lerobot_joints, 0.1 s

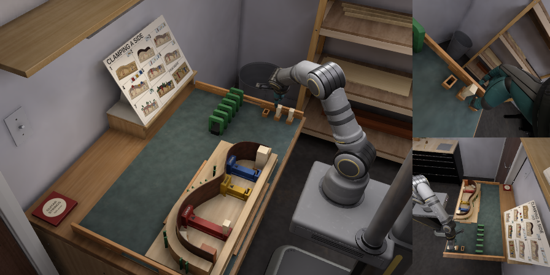R joints 10 29 -31 105 -30 31 80, 397 -341 117, 0 0 -100, -1 -100 0, 24, tips 12 14 104, 13 65 105, 5 36 63. Torso joints 591. Base. Camera 125 910 1105, 31 -65 -69, -90 -44 1
{"j1.pos": 9.8, "j2.pos": 29.3, "j3.pos": -30.9, "j4.pos": 104.8, "j5.pos": -30.4, "j6.pos": 31.5, "j7.pos": 79.6, "grip.pos": 30, "thumb_x.pos": 12.4, "thumb_y.pos": 13.8, "thumb_z.pos": 104.0, "index_x.pos": 12.5, "index_y.pos": 64.6, "index_z.pos": 105.2, "middle_x.pos": 5.5, "middle_y.pos": 36.4, "middle_z.pos": 62.7, "t1.pos": 590.8, "forward.pos": 0.0, "left.pos": 0.0, "turn_left.pos": 0.0}

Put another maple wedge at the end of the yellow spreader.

{"j1.pos": 13.3, "j2.pos": 31.0, "j3.pos": -30.2, "j4.pos": 102.6, "j5.pos": -29.1, "j6.pos": 30.1, "j7.pos": 76.8, "grip.pos": 30, "thumb_x.pos": 12.6, "thumb_y.pos": 13.6, "thumb_z.pos": 104.0, "index_x.pos": 12.2, "index_y.pos": 65.0, "index_z.pos": 105.2, "middle_x.pos": 5.5, "middle_y.pos": 36.4, "middle_z.pos": 62.5, "t1.pos": 590.8, "forward.pos": 0.0, "left.pos": -0.1, "turn_left.pos": 0.0}
